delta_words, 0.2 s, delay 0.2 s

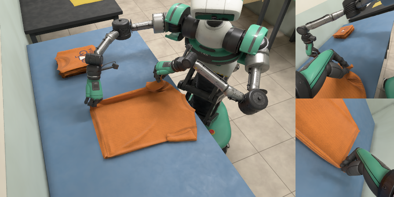R -262 904 815, -34 93 11, 30 22 -93, 0, tips 13 40 125, 22 49 125, 5 51 127, -12 47 122, -28 49 110. L 63 860 956, -11 97 22, 95 17 -26, 0, tips 15 -37 125, 22 -52 126, 8 -53 127, -13 -47 122, -28 -49 109. Base. Camera 1753, 0 73 68, 100 0 0

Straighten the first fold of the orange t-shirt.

R right 5 up 4 near 14 tipaway 5 tipleft 4t504523491i498488495m500490495r500500500l500500500 L right 9 up 5 near 27 tipaway 3 tipleft 1 close 1t506456474i496527486m497514492r500499500l500500500 B500500500
